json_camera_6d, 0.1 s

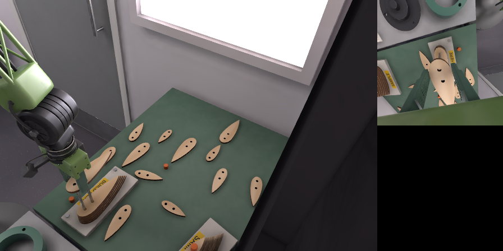R -293 152 754, -4 71 70, -84 -41 36, 48. Camera 827, 4 -71 -70
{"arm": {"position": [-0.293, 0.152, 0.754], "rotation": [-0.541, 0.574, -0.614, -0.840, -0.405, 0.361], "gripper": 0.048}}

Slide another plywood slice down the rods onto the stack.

{"arm": {"position": [-0.293, 0.156, 0.759], "rotation": [-0.544, 0.573, -0.613, -0.838, -0.407, 0.363], "gripper": 0.046}}
